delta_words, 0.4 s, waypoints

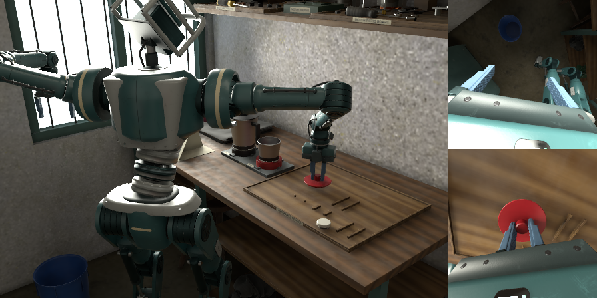R 321 714 1469, 0 100 0, 92 0 -39, 24. L -644 494 1608, -1 100 -1, 100 0 -7, 110. Base. Camera 779, -1 38 93, 100 3 0

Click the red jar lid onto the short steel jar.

R left 79 up 81 away 117 ccw 10 close 24 L right 0 B500500500
